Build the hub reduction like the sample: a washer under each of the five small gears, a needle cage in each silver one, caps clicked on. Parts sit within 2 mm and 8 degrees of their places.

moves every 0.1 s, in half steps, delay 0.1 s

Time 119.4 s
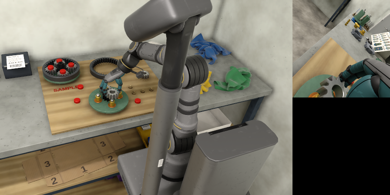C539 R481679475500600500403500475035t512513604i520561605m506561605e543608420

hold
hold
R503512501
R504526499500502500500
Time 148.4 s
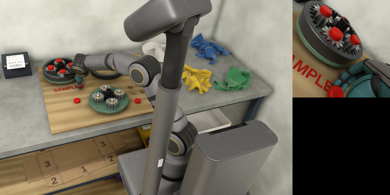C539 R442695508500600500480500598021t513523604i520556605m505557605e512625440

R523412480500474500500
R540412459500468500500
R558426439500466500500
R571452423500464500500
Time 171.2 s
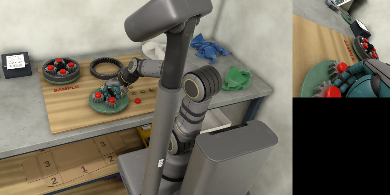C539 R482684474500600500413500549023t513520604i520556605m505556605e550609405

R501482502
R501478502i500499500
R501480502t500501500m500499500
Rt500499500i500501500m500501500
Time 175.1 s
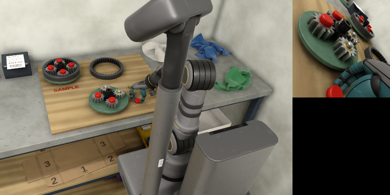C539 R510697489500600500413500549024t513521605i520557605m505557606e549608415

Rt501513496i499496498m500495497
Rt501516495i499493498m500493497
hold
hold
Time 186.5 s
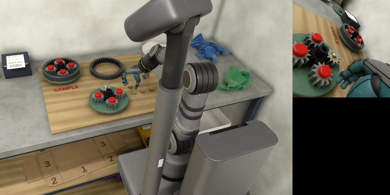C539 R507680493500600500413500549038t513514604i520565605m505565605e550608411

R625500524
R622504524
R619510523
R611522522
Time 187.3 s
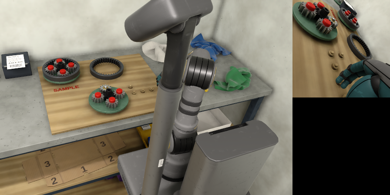C539 R542687500500600500413500549040t513513604i520565605m505566605e549608420

R508524502
hold
hold
hold
R499500503
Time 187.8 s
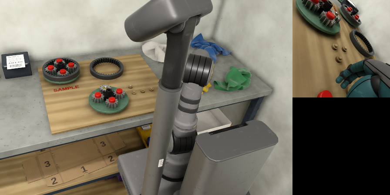C539 R544690500500600500413500549040t513513604i520565605m505566605e549609422

hold
R499508503
R500524500
R500536500
R500538500
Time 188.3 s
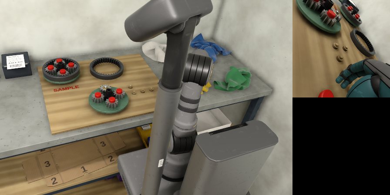C539 R543693500500600500413500549040t513513604i520565605m505566605e549609423

R500528500
R500516500
hold
hold
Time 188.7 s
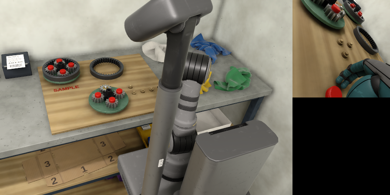C539 R543697500500600500413500549040t513513604i520565605m505566605e548609426

Rt500506500i500495500m500495500
hold
Rt500506500m500495500
Rt500505500i500496500m500495500
Rt500504500i500496500m500495500
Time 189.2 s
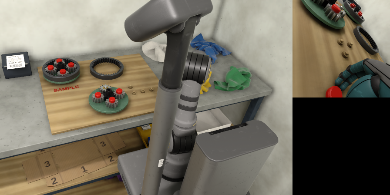C539 R543697500500600500413500549029t513519604i520560605m505561605e548609426

Rt500504500i500496500m500495500
Rt500499500i500496500m500495500
Rt500502499i500499500m500499499
Rt501509498i500498500m500497499
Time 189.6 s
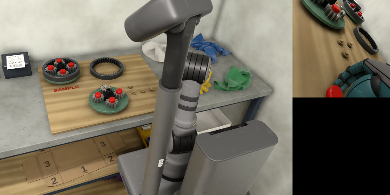C539 R543697500500600500413500549024t513519605i520557605m505556606e548609426

Rt501516496i499496499m500496498
Rt501516496i499495499m500494498
Rt501515496i499493498m500492497
Ri499492498
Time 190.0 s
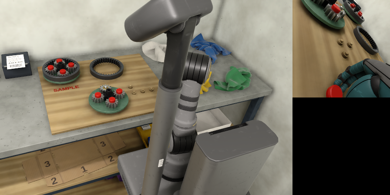C539 R543697500500600500413500549021t513523604i520557605m505557605e548609426

hold
hold
R499482503
R497460502
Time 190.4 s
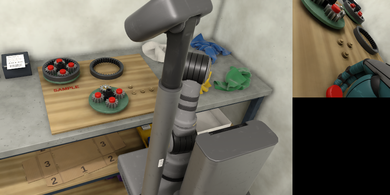C539 R543697500500600500413500549021t513523604i520557605m505556605e548609426

R484432501500504500500
R466414499500506500500
R437416496500506500500
R413430496500506500500
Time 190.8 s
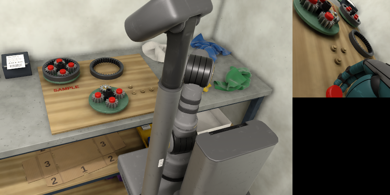C539 R540686500500600500414500551021t513523604i520557605m505556605e550608417

R391454496500508500500
R381472496500508500500
R376488495498508501500
R376496495499508503500
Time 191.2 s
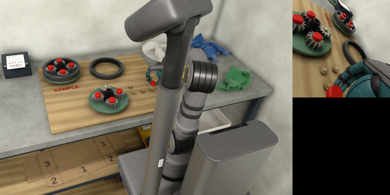C539 R521678499501600500417501555021t513523604i520557605m505556605e550608412

R374500496501508502500
R375500493501508502500
R376500495500508500500
R378502495500508500500
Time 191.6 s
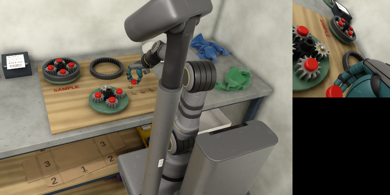C539 R499677498501600500419501559021t513523604i520557605m505556605e547608415

R383502495501506502500
R393504495501506502500
R415508495499506503500
R438510498
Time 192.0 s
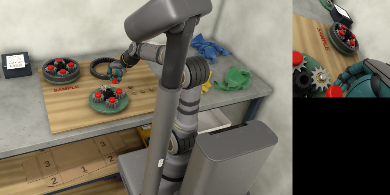C539 R479678497501600500422501562021t513523604i520557605m505556605e542609421

R466508499
hold
hold
R501500502
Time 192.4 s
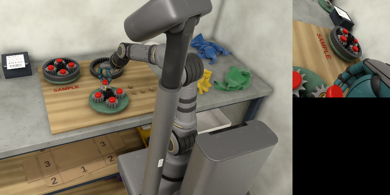C539 R473679496500600500423500563021t513523604i520557605m505556605e540609423

hold
R501502502
R504510502
R507520500
R507524500
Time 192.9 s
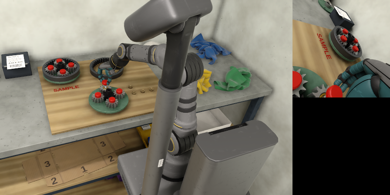C539 R473681496500600500423500563021t513523604i520557605m505556605e540609423

R504522499
R501516502
R500514500
hold
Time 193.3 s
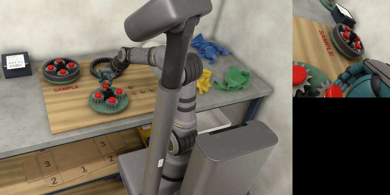C539 R474684496500600500423500563021t513523604i520557605m505556605e539609424

hold
R501500502
Rt500514496
hold
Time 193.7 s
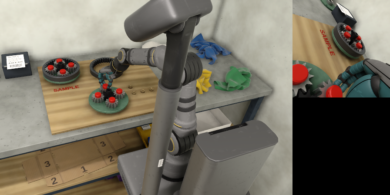C539 R474685496500600500423500563021t513523604i520556605m505556605e539609424

Rt500511497i500495498m500495498
Rt500504499i500498499m500498499
Rt500499500i500501500m500501500
Rt500499500i499501500m500501500
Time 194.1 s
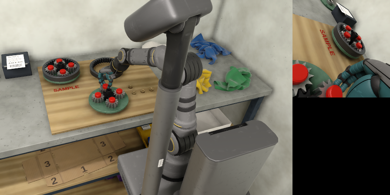C539 R474685496500600500423500563023t513522604i520557605m506557605e539609424

Rt500498500i499502500m500502500
Rt500498500i500503500m500502500
Rm500502500
hold
